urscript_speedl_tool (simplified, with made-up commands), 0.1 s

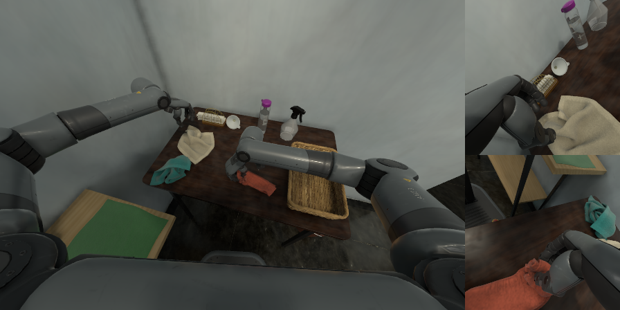R 35 608 342, 32 94 7, -92 33 -20, 6, tips 17 38 122, 25 61 124, 6 61 124, -13 57 121. L -215 478 562, 1 100 -1, -57 0 -82, 41, tips 17 -18 124, 26 -76 125, 6 -76 125, -15 -76 121. Base. Head 3 53. Camera 1357, 0 80 61, 100 0 0

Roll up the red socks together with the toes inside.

right: speedl(in_tool([0.006, -0.019, -0.041, -0.65, 0.06, 0.19]), a=5)
right: rq_move(255)
right: set_thumb([0.000, 0.000, 0.000])
right: set_index([0.000, 0.000, 0.000])
right: set_middle([0.000, 0.000, 0.000])
right: set_ring([0.000, 0.000, 0.000])
left: speedl(in_tool([0.000, 0.000, 0.000, 0.00, 0.00, 0.00]), a=5)
left: rq_move(144)
left: set_thumb([0.000, 0.000, 0.000])
left: set_index([0.000, 0.000, 0.000])
left: set_middle([0.000, 0.000, 0.000])
left: set_ring([0.000, 0.000, 0.000])
set_base([0.000, 0.000, 0.00])
set_head([0.00, 0.00])
